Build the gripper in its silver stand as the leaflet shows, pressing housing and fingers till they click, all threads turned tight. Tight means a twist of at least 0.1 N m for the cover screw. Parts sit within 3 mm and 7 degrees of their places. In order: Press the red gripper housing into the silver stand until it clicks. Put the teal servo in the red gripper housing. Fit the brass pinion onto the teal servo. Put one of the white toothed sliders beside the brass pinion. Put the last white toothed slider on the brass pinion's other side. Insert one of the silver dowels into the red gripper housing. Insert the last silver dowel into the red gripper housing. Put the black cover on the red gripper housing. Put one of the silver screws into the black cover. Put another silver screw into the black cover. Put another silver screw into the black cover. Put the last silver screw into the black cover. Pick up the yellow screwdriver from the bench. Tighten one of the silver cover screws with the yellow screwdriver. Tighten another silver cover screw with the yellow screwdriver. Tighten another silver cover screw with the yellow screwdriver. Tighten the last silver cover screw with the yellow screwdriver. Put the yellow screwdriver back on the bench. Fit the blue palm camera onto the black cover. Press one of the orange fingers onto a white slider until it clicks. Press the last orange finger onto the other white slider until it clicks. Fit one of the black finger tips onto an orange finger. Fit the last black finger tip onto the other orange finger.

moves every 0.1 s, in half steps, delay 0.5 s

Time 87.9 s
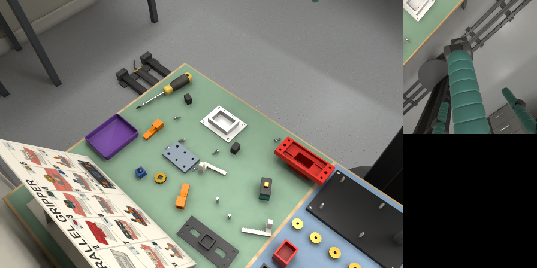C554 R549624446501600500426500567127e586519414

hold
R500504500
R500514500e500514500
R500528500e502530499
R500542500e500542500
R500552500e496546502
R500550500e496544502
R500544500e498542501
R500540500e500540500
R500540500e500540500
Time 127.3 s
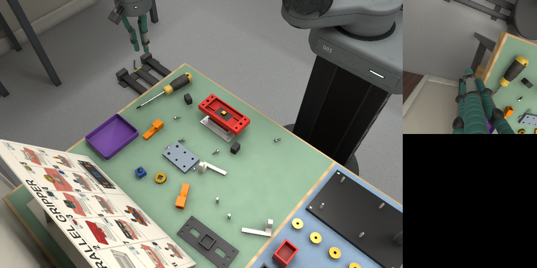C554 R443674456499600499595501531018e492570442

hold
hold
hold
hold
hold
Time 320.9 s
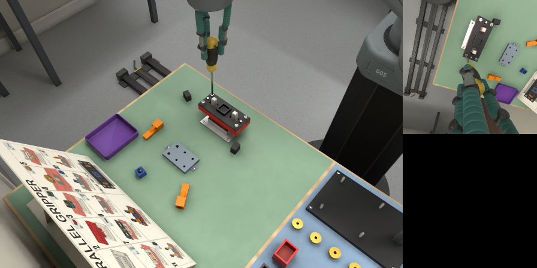C554 R499640411500600501537501407034e553558389

R502500495500380500500
R503500497500380500500e502496499
R503498497498382501500
R504498498498382501500
R504500498498382501500
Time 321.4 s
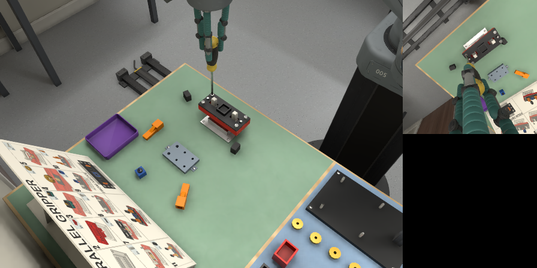C554 R499639411500600501584500446034e553556389

R504500500500382500500
R504500500502380499500
R504500500502380499500
R503500503500380500500
R504500505500382500500
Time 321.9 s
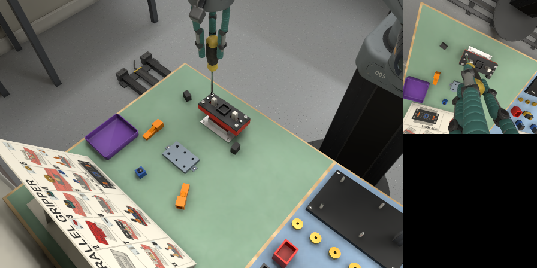C554 R500639410500600500586500552034e553553388

R502500506500382500500
R502500504500382500500e499502503
R500500504500380500500
R502500504502380499500
R500500504502382499500
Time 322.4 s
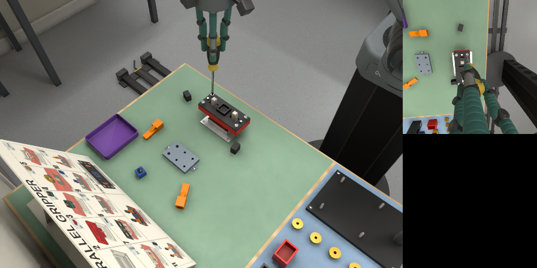C554 R501639410500600500492500600034e554550389

R497500503500382500500
R497504503500382500500
R497506503501396502500
R501508502503478501500
R502510499502568499500
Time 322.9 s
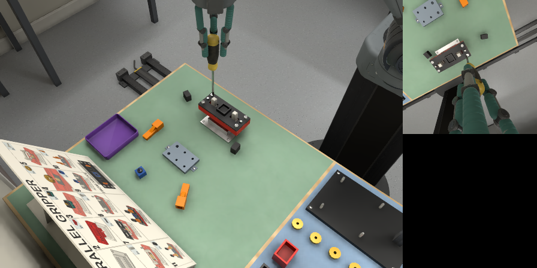C554 R501639411500600500407500537034e553549390

R502510499501614497500
R501510497501622497500
R500510496501622497500
R502510495501622497500e504518490
R500510496500624500500e505518491
